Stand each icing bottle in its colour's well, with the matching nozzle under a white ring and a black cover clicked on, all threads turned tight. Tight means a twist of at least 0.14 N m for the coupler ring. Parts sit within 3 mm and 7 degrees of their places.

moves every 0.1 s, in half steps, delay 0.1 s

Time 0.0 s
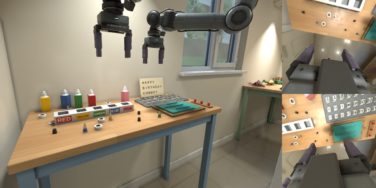C512 R517500447500600500585500553094e602452416 L477494378500600500585500553094e538446312

hold
B505501500
B518503500
B533506500
B544509501
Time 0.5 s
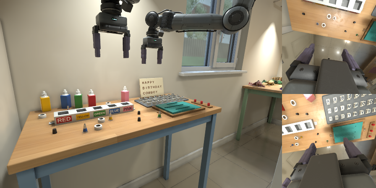C512 R514500450500600500585500553094e600452419 L474494381500600500585500553094e536446314

B548509501
B544508500
B534506500
B519504500
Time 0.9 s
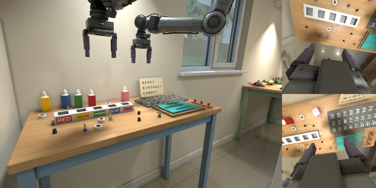C512 R499499466500600500585500553094e586452434 L460494397500600500585500553094e522446329

hold
hold
hold
hold
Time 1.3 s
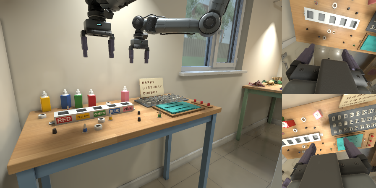C512 R497500468500600500585500553094e582452437 L458494398500600500585500553094e519446333

hold
hold
R500504500 L500504500
R500518500e500518500 L500518500e500518500
R500534500e500536500 L500534500e500536500
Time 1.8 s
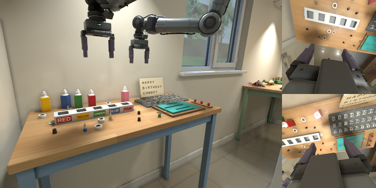C512 R497500468500600500585500553094e582452437 L458494398500600500585500553094e519446333

R500544500e500544500 L500544500e500544500
R500550500e500542500 L500550500e503542501
R500550500e500542500 L500550500e503540501
R500542500e500540500 L500542500e500540500
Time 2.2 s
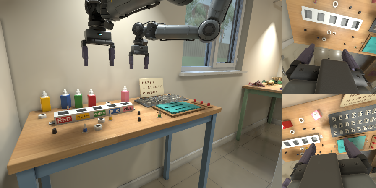C512 R497510468500600500585500553094e582461437 L458504398500600500585500553094e520455333

R500532500e500540500 L500530500e497540499
R500516500e500532500 L500516500e496532497
hold
hold
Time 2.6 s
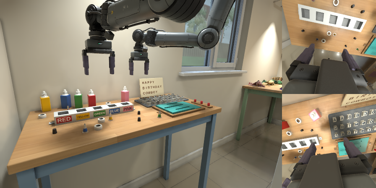C512 R498517468500600500585500553094e582470437 L458511398500600500584500554094e519463333

hold
hold
R504502500 L497504504501496502464
R530502500 L486512525506480503500
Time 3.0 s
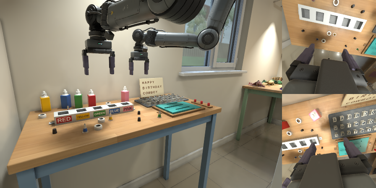C512 R497517468500600500585500553094e582470437 L458511398500600500585500553094e519463333

R562500501 L472520553512458510500
R590500502 L459530581516438517500
R602500500 L444536595517424523500
R609500501 L441538602516416526500
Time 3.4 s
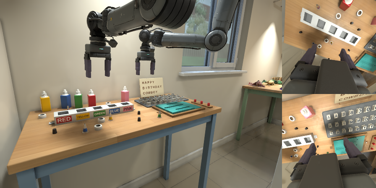C512 R510517468500600500585500553094e593472433 L452516409492599506565501576073e512466336

R610500503 L440538600513416529500
R603500502 L443536589506420528500
R598500500 L445534579502424529500
R600500501 L448534573498428526500
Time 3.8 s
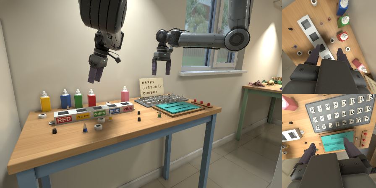C512 R534516468500600500585500553094e612471423 L439524431467595501507501600058e475467346

R607500502 L455532565496434522500
R610500503 L471526552496448518500
R609502501 L479522534496464514500
R598502498 L488518515497480506500
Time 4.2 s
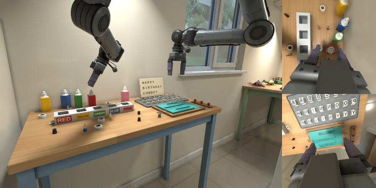C512 R557516469500600500585500553094e625466408 L429531445455587479458500591058e461463375

R583500499 L498510505
R562500501 L500504500
R541500501
R522500502
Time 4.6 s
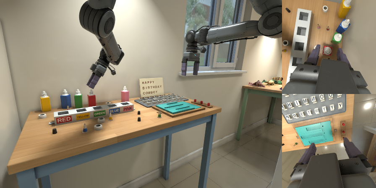C512 R576516468500600500584500554094e626460393 L428534447455585473450500586058e463463382

hold
R500500500
hold
L500502500
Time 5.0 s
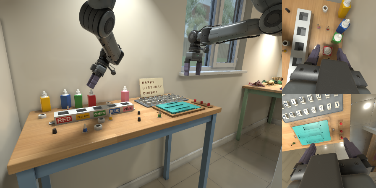C512 R579516469500600500585500553094e625459391 L428534447455585474450500587058e463463382

L500520500
L500546500
L500564500
L500570500501500502500
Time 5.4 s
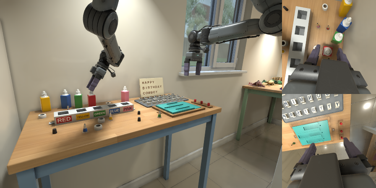C512 R579516469500600500585500553094e625459391 L428539447455585473450501587058e468464383

R500500500 L502558499
L503538501
L501518502
L498506501
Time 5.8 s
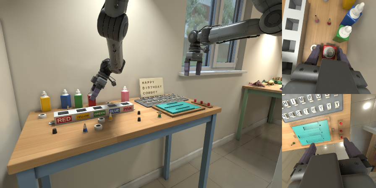C512 R579516469500600500585500553094e625459391 L428551447454585474450500587058e476466389

hold
hold
L500500500500500500479
hold
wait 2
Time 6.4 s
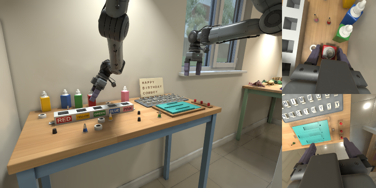C512 R579516469500600500585500553094e625459391 L428552447454585474450500587058e476466389

hold
hold
L500498500
L500482496
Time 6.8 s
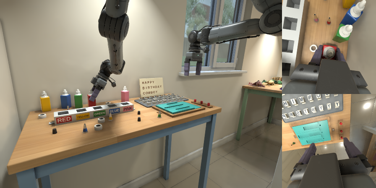C512 R579516469500600500585500553094e625459391 L428552447454585474450500587043e476466389

L496460488500498500492
L487452462
L479454430
L473466401499498498500
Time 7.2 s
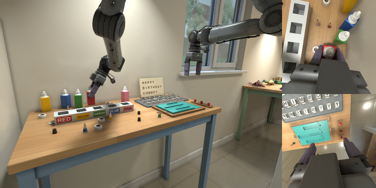C512 R579516469500600500585500553094e625459391 L427545443455585474449499586043e471466382

L470478392
L466486389500498500500
L466490389
L471494398498498501500
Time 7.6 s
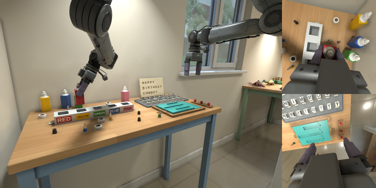C512 R579516469500600500585500553094e625459391 L420539420456586474448500586043e466466358

L474498412498496501500
L481502433
L486508453
L492508477
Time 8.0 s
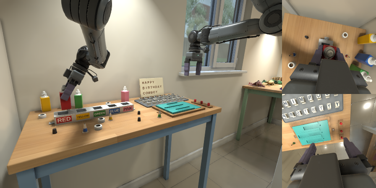C512 R579516469500600500585500553094e625459391 L414539400456585472447500585043e470465343

L496506493
hold
hold
L503500501
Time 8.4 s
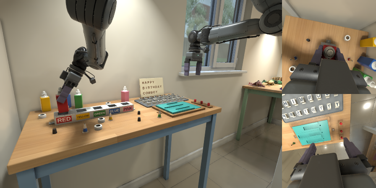C512 R579516469500600500585500553094e625459391 L413540397456585472447500585043e473465341

hold
hold
L501498502497500506500
L502496504493500513500
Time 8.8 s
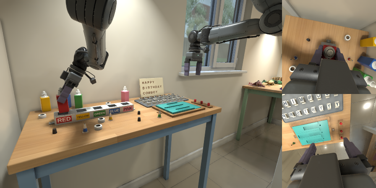C512 R579516469500600500585500553094e625459391 L414540397455585472447500585043e473465341

L498494501494500510500
L499496498496500505500
hold
hold
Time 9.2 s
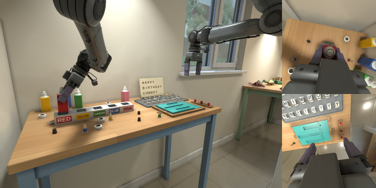C512 R579516469500600500585500553094e625459391 L414540397450581469447500585043e466463343

L499514498
L499526498
L502532499
L498530501
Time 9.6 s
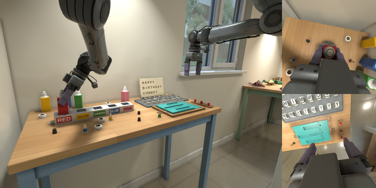C512 R579516469500600500585500553094e625459391 L414543397450581468447500585043e468464344

L498528501
L500526500
L500516500
L500506500
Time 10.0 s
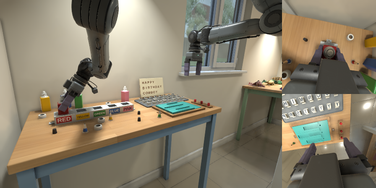C512 R579516469500600500585500553094e625459391 L414550397450581468447500585043e473467347

hold
hold
L500500500502500499511
hold
hold
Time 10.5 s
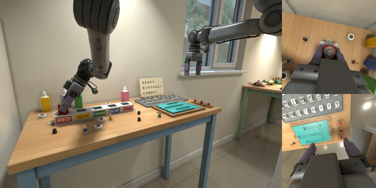C512 R579516469500600500585500553094e625459391 L413550397450581469447500585043e474467347

hold
L502496499
L502476499
L500450500500502500500
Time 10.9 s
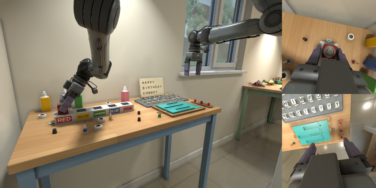C512 R579516469500600500585500553094e625459391 L414550397450581469447500585054e474467347

L498430505504510491500
L497422515509520482500
L490436532509526479500
L482462552510530477500
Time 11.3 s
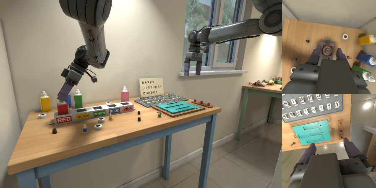C512 R579516469500600500585500553094e625459391 L413535399454585476454500589054e471464338

L473496573510536472500
L468524585508544468500
L470546588506548465500
L473560582504548464500
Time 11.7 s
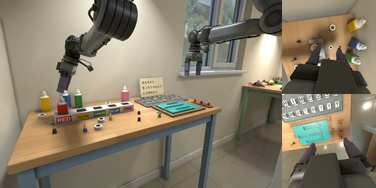C512 R579516469500600500585500553094e625459391 L408533414469595493481501598054e485471353

L482566564501544468500
L489562544499536473500
L498552522499526480500
L500538509500518487500
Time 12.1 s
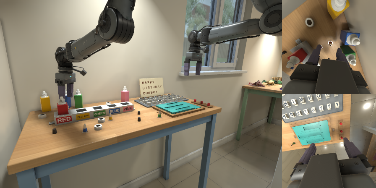C512 R579516469500600500585500553094e625459391 L404547428494600501514500599054e479469377

L500522500499508494500
L499510498
L500504500500500500500
hold
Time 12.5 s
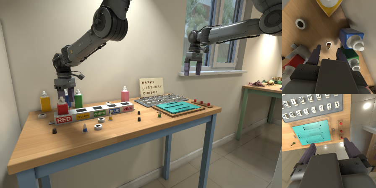C512 R579516469500600500585500553094e625459391 L404553429500600500522500598054e474467381

hold
hold
L502528499500500500481
L502552499
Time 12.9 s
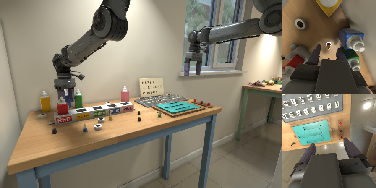C512 R579516469500600500585500553094e625459391 L404553429500600500522500598054e474467382

L500548500
L498532501
L499516498
L500506500
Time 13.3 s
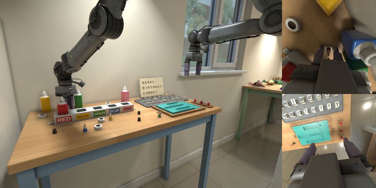C512 R579516469500600500585500553094e625459391 L404563429500600500522500597035e470465385

hold
hold
hold
L502500499
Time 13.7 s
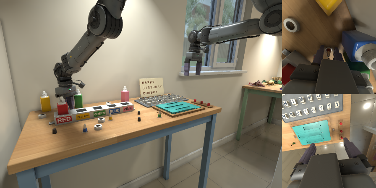C512 R579516469500600500585500553094e625459391 L404564429500600500522500597035e469465385

hold
hold
hold
L500500500500500500478
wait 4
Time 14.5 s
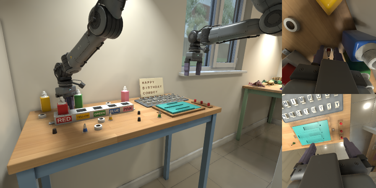C512 R579516469500600500585500553094e625459391 L404564429500600500522500597031e470465385

hold
hold
hold
L500486500500502500496
L499462498500504500500
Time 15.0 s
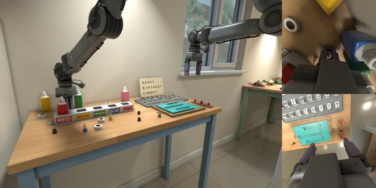C512 R579516469500600500585500553094e625459391 L404563429500600500522500597016e470465385

L502436495500506500500
L506412486500512500500
L511404469500514500500
L517410450499516498500
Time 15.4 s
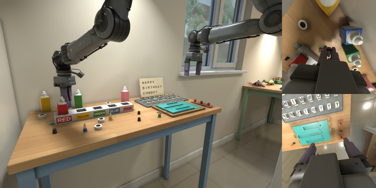C512 R579516469500600500585500553094e625459391 L405547427499600501529499596016e476468379

L524428431499516498500
L531452413499516498500
L531472409497514499500
L527484418498512501500
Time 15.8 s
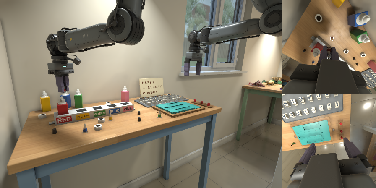C512 R579516469500600500585500553094e625459391 L410533411500600500541500591016e489472370

L523494436500510500500
L518504457500506500500
L507508476500504500500
L502508490
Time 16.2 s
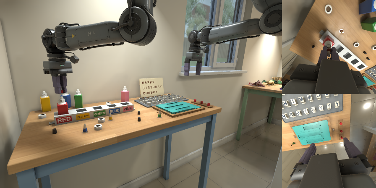C512 R579516469500600500585500553094e625459391 L415532398500600500546500589016e499472365

hold
hold
hold
L499518503
L500532504
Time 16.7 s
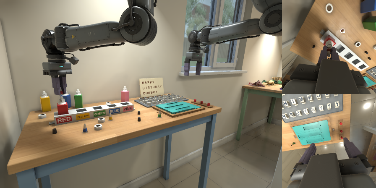C512 R579516469500600500585500553094e625459391 L415533398500600500547500588016e499472365

L499524503
L500510500
hold
hold
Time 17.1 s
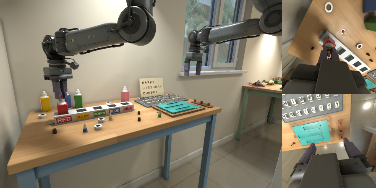C512 R579516469500600500585500553094e625459391 L415538398500600500547500588016e498472364

L500500500499500498529
hold
hold
hold
